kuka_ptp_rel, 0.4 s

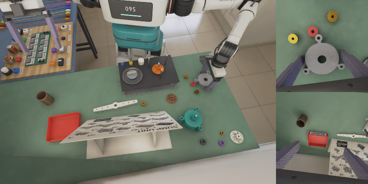R joints 151 75 -112 116 -71 91 -155, 418 -320 1125, 46 14 -88, -30 95 0, 128. L joints 87 106 -99 128 -96 81 -53, 264 449 816, 0 0 -100, -97 -25 0, 107. Torso joints 301. Base. Camera 769 166 1572, -43 -11 -90, -18 98 -3

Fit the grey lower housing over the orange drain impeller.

L: PTP_REL {A1 0.04, A2 -0.09, A3 -0.11, A4 -0.07, A5 -0.02, A6 0.01, A7 0.01}
L: GRIP(75.1)
